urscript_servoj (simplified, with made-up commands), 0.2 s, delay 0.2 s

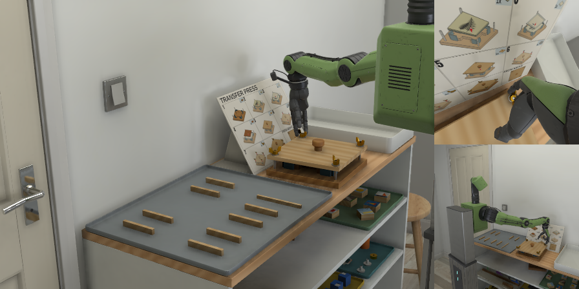R joints 65 15 26 -93 33, 632 -314 116, -46 36 -81, 51 -64 -57, 51, tips 15 8 124, 21 109 122, 6 40 64, -11 91 123. Torso joints 781. Base. Camera -665 1393 766, 67 -67 -31, -72 -70 -2
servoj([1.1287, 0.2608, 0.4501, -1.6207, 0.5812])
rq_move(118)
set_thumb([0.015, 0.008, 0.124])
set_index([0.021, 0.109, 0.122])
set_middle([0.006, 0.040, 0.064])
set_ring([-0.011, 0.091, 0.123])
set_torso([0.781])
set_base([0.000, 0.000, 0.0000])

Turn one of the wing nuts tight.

servoj([1.1649, 0.2704, 0.4753, -1.7068, 0.2761])
rq_move(138)
set_index([0.013, 0.094, 0.126])
set_middle([0.005, 0.040, 0.064])
set_ring([-0.011, 0.093, 0.122])
set_base([0.000, 0.000, -0.0001])
